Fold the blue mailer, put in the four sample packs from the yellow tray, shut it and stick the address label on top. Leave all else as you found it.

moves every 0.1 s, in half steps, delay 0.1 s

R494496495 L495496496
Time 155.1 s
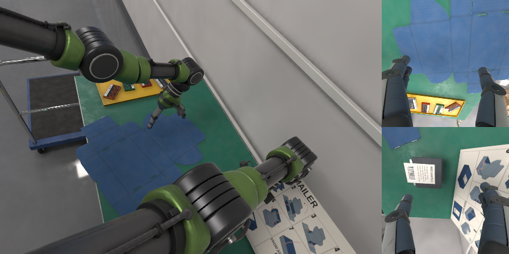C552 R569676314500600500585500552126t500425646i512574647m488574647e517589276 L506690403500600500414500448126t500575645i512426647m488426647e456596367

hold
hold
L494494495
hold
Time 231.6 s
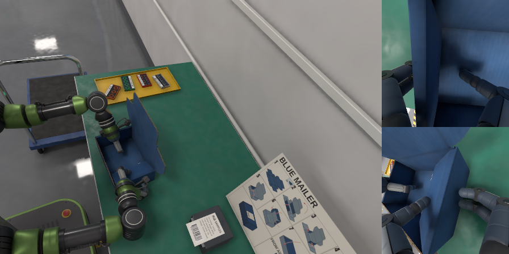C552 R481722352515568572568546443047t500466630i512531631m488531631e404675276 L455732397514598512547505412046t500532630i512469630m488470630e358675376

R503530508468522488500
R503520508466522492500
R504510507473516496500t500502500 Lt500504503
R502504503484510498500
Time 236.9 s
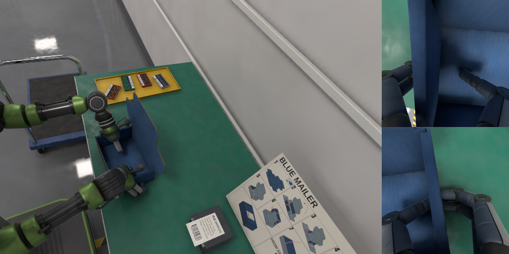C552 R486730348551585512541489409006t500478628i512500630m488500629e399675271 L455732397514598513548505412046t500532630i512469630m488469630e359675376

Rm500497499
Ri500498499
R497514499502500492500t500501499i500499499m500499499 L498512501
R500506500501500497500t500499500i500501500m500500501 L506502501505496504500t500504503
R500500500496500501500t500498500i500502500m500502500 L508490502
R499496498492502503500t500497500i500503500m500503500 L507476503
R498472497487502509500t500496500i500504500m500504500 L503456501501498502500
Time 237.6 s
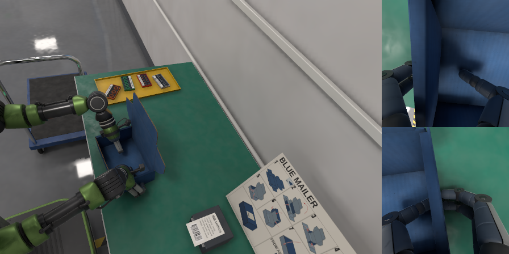C552 R486730348549586511541488410009t500476628i512502630m488502630e400675271 L456731397512598514549506413048t500534631i512469630m488469630e359675376

R498436497482502520500t500491503i500514500m500514500 L493432497499500498500t500499499
R492404498483500528500t500489507i500521501m500521501 L486416493496500498500t500497497
R486390497485498535500t500493504i500519501m500519501 L478408493495502496500
R465396495495494539500t500499499i500513501m500513501 L469412494493502497500t500498498
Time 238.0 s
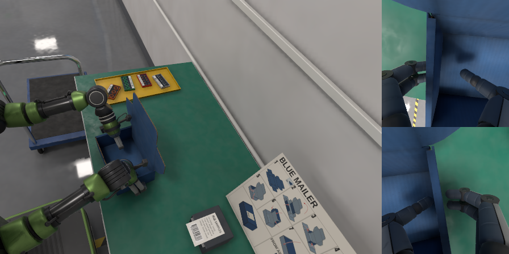C552 R485719348537593503543485411038t500465633i512520630m488520630e405675276 L455719396513598512549504413047t500533630i512469630m488469630e358675376

R441412494510492539500t500504496 L459418496492502496500
R437438492517492532500t500506497 L459438496
R452464494t500506499 L470462499496500498500
hold
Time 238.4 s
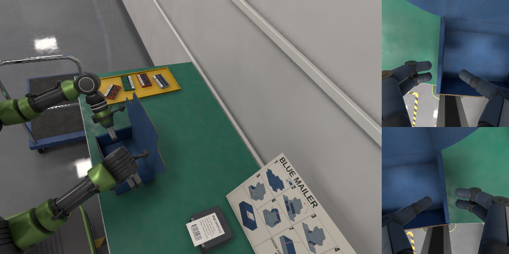C552 R476707347520598509548499412038t500471629i512526631m488526631e406675277 L449707396515598509548500412046t500532629i512469630m488469630e355675374

hold
hold
hold
hold
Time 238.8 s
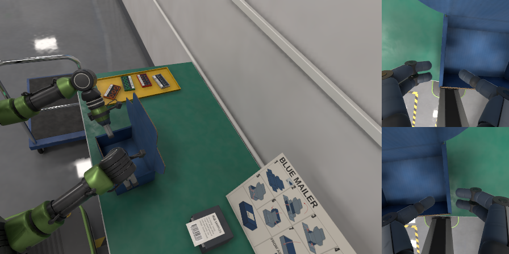C552 R476707347519598510548500412036t500473629i512526631m488526631e406675277 L449707396515598508548500412046t500532629i512469630m488469630e355675374

hold
R498500497 L496498498
R498500497 L494498499
R498500497
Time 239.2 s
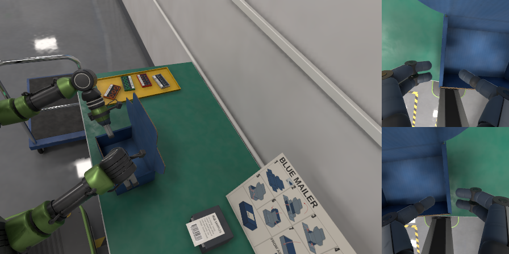C552 R476707347519598510548500412036t500473629i512526631m488526631e406675277 L449707396515598509548500412046t500532629i512469630m488469630e355675374

L497500499
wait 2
Lt500500501i500500501m500499501
Lt500506507i500494507m500494507
Lt500521515i500480515m500480515
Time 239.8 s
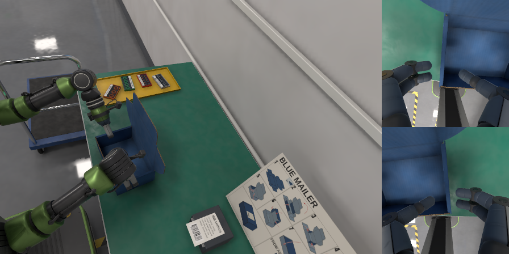C552 R475707347519598510548500412036t500473629i512526631m488526631e406675277 L448707396515598509548500412053t500536633i512465634m488465635e355675374

Lt500534515i500471515m500471515
Lt500534509i500469510m500468510
hold
Lt500510500m500490500
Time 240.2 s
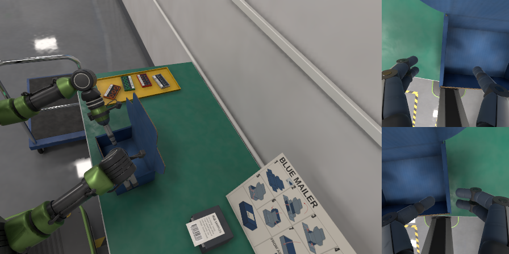C552 R475707347519598510548500412036t500473629i512526631m488526631e406675277 L448707396515598509548500412125t500572646i512431647m488431648e355675374

Lt500504500i500493499m500494499
Lt500502500
R498498494 L493498507501500497500t500495499i500504499m500503499
R503494469496500498500 L469496540507500488500t500488500i500512500m500511500
